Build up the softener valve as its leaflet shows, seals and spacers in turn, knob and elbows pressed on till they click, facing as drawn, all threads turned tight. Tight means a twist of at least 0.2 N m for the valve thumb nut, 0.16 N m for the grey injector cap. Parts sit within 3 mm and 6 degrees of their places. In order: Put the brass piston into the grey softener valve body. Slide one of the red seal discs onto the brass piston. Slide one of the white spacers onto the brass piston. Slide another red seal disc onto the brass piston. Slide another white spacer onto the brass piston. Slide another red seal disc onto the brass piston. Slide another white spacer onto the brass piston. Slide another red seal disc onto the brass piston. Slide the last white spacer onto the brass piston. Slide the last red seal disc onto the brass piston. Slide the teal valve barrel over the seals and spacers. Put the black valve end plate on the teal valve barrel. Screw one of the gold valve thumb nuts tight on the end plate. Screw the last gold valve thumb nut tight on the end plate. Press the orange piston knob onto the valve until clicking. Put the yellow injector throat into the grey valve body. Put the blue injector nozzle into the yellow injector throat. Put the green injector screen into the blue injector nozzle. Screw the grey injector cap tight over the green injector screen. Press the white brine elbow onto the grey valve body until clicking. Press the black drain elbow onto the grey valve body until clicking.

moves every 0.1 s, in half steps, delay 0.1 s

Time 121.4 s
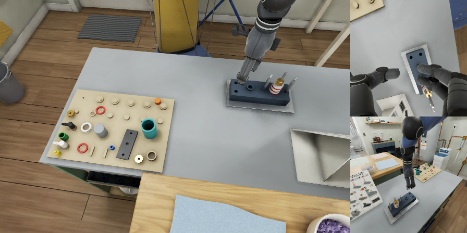C561 R552636368499600497555503584037t500469658i515529660m485529661e457505404

R400512493502534500500
R400512493500532500500e412516501
R400512493500532500500e412514505
R400512495500534500500e412518507
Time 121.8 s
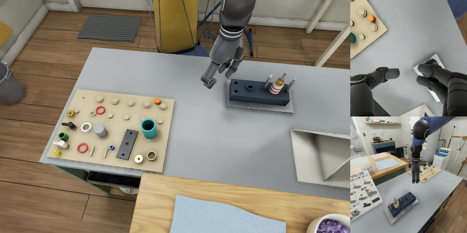C561 R530640365499600498574502567037t500469658i515529660m485529661e435508404

R398514495500534500500e412520511
R400512493500534500500e414522513
R400512493502534500500e416524515
R400512493502534500500e419522519
